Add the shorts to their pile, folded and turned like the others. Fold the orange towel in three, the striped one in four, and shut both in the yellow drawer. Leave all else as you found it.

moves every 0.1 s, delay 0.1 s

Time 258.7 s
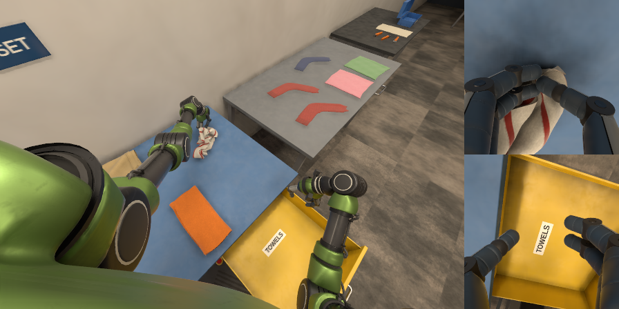C554 R571671319501600504591501458050t500466645i512533646m488533646e560653236 L458693439500600500558500581000t500503639i512492642m488492642e451613341 E520555

L501501498t500497500i500504500m500504500
Lt500499501i500502500m500502500
Lt500502502i500501501m500500501
Lt500504503i500499501m500499501
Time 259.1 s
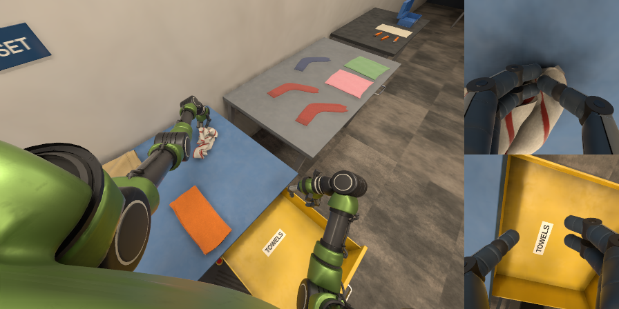C554 R571671320500600505591501458050t500466645i512533646m488533646e560653236 L458693440500600501558499581000t500505641i512492644m488492644e451613342 E520555

Lt500504503i500498502m500498502
Li500498501
Lt500504502i500497502m500496502
Lt500505502i500497502m500497502
L500502497t500506503i500496503m500496503
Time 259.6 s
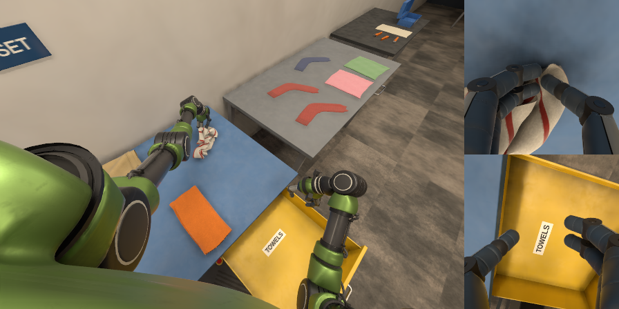C555 R569673317501600505590501457050t500466645i512533646m488533646e558655234 L458695438500600501559499581000t500508644i512491645m488491644e449615340 E520555

Lt500502501i500497502m500497502
Lt500491496i500505498m500504498
Lt500482491i500512495m500512495
L500502497t500483491i500512495m500512495
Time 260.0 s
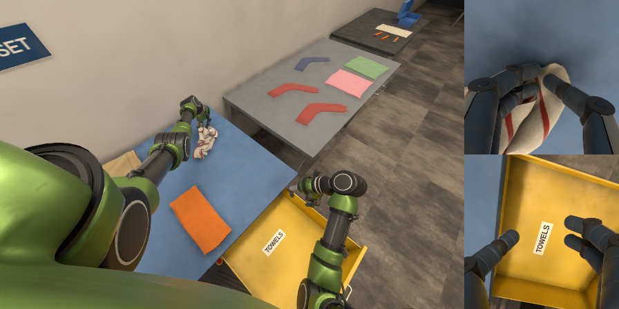C554 R571671320500600504591501458050t500466645i512533646m488533646e560653237 L458693440500600501558499581000t500507643i512492644m488492644e450613342 E520555

Lt500480488i500515493m500515493
Lt500477486i500518492m500517492
Lt500477485i500518491m500517491
L500501498
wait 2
L500502498
hold
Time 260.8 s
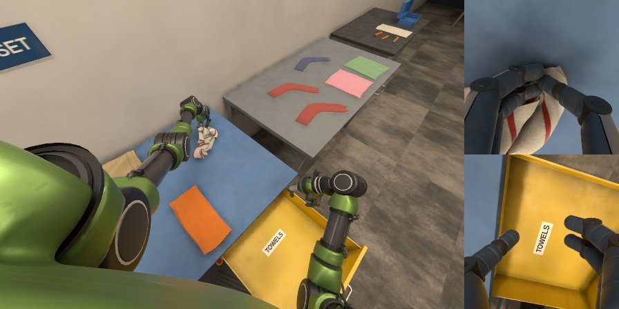C554 R571671320500600505591501458050t500466645i512533646m488533646e560653236 L458693440500600501558499581000t500505642i512494644m488495644e450613342 E520555

hold
hold
hold
L500495498
L500491497
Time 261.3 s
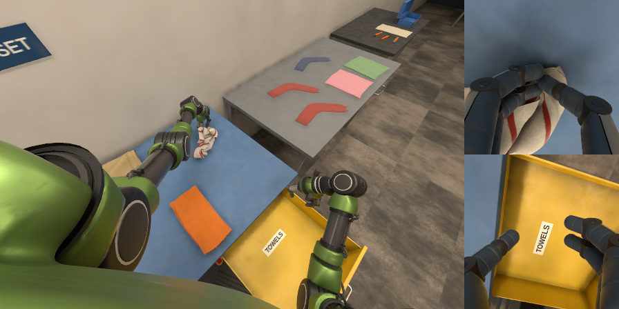C555 R569673317501600504590501457050t500466645i512533646m488533646e558655234 L457695438500600501559500581000t500505642i512494644m488495644e449615340 E520555

L500485497
L500480496t500478486
L501476495
L501474495
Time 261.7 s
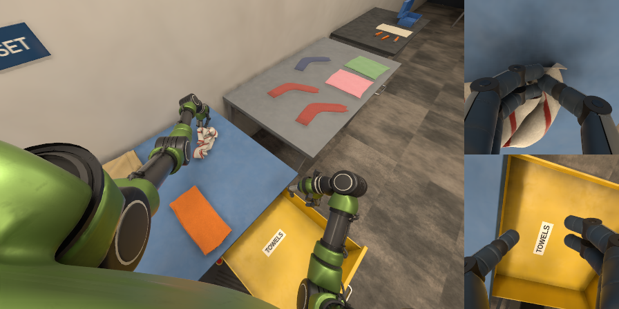C554 R571671319501600504591501458050t500466645i512533646m488533646e560653236 L458688438500600501558499581000t500504642i512494644m488495644e451617338 E520555

L501473494499501500500
L501472494
L501472493
L501471491500501500500
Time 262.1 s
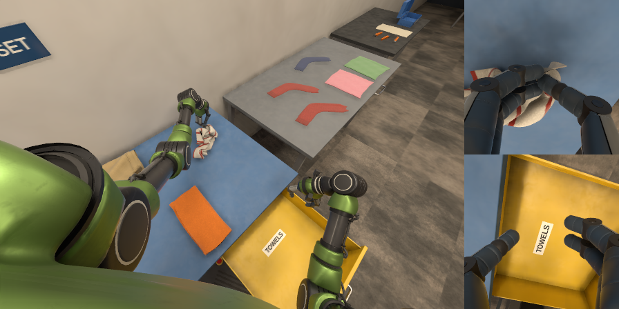C554 R571671320501600504591501458050t500466645i512533646m488533646e560653236 L458680437500600500559500581000t500504642i512494644m488495644e451620336 E520555

L501471490500501500500
L501471488
L501472487499501500500
L502472487
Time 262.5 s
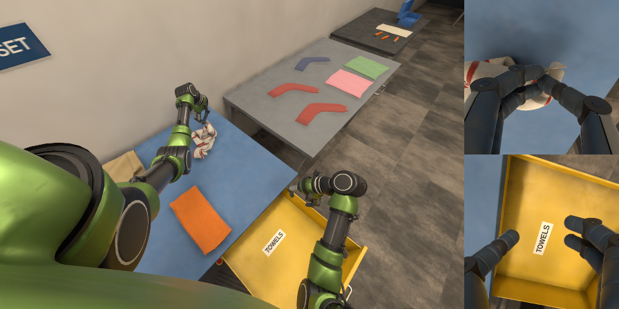C554 R571671319501600504591501458050t500466645i512533646m488533646e560653236 L459670434500600500559500580000t500504642i512494644m488495644e451623333 E520555

L502474486500501500500
L502475486500501500500
L501477486500501500500
L501479486
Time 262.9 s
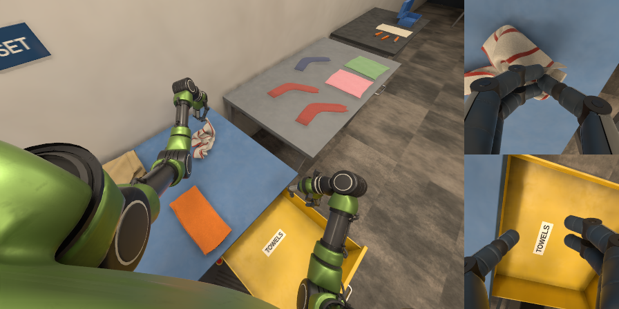C554 R571671319500600504591501458050t500466645i512533646m488533646e560653236 L459662430500600500560500580000t500504642i512494644m488495644e451625331 E520555

L501482487
L501484488
L501489492500501500500
hold
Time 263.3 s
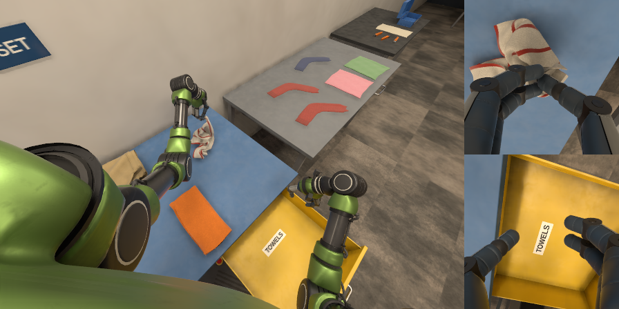C554 R571671320501600504591501458050t500466645i512533646m488533646e560653236 L460657426500600500561500579000t500504642i512494644m488495644e451627329 E520555

hold
hold
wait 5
R500498499 L500497500
R500495499e501495501 L500494500e500493502
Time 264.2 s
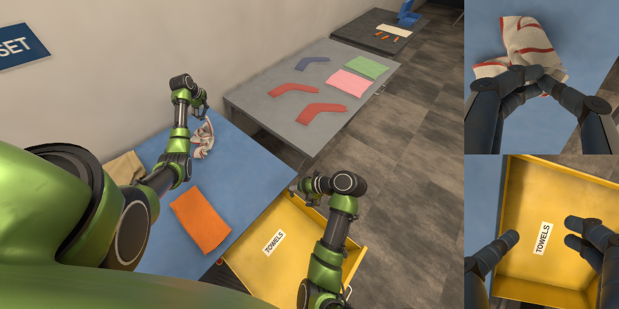C554 R571671319501600504591501458050t500466645i512533646m488533646e560653236 L460657426500600500561500579000t500504642i512494644m488495644e451627330 E520555

R500489499e500489501 L500488499e500487502
R500482499e500482501 L501482499e501481501
R500476499e501477501 L501476498e501476501
R500471499e501474503 L501470498e501472502
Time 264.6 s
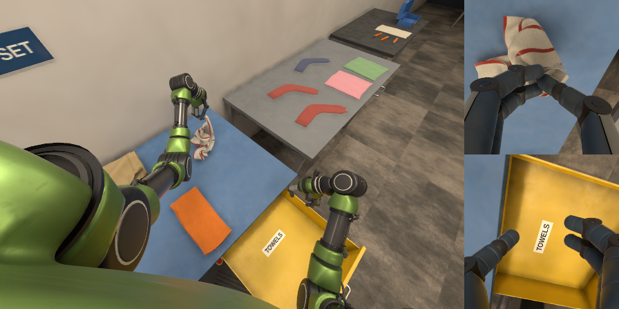C555 R570671319500600504591501458050t500466645i512533646m488533646e560653235 L458657425500600500561500579000t500504642i512494644m488495644e450627328 E520555

R501467499e501472504 L500466498e500470503
R501466499e501472504 L500465499e500469503
R501468499e501472503 L500468499e500469503
R500470499e501472502 L500470499e500470502
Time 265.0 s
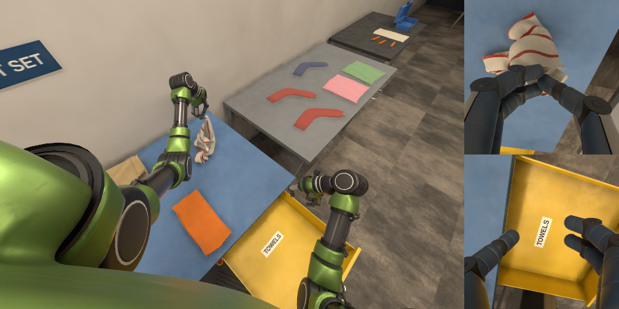C555 R567673317501600504590501457050t500466645i512533646m488533646e556656235 L457658425500600500562500578000t500504642i512494644m488495644e447630329 E520555

R500473499e500472501 L500472499e500471501
R500472499e500472501 L500471499e500471501
R500472499e500472501 L500471499e500471502
R500472499e500472501 L500471498e500471501
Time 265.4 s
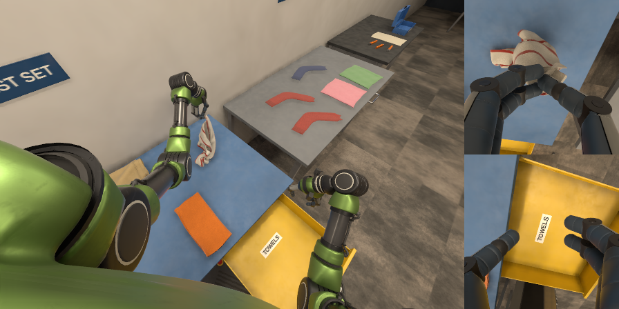C555 R569672315501600504590501457050t500466645i512533646m488533646e558656233 L458658423500600500562500579000t500504642i512494644m488495644e449629326 E520555

R500472499e500472501 L500471498e500471501
R500471498e500472501 L501471498e501470502
R500471498e501472501 L501470499e501470502
R501472498e500472501 L501472499e501471502
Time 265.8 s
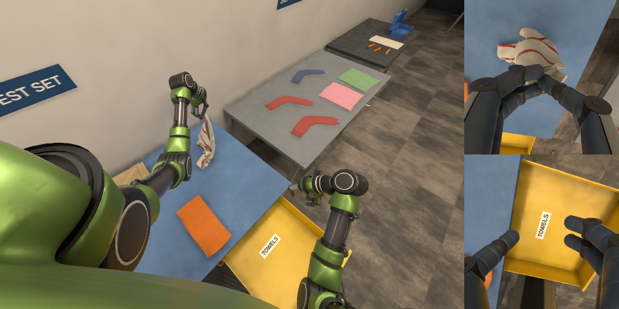C555 R574668318501600504590501456050t500466645i512533646m488533646e562652235 L464654426500600500562500578000t500504642i512494644m488495644e454625330 E520555

R501473499e500472501 L500472499e500471502
R501473499e501472501 L500472498e500471501
R500472499e501472501 L500471498e500470501
R500471499e501472502 L500470498e500470502
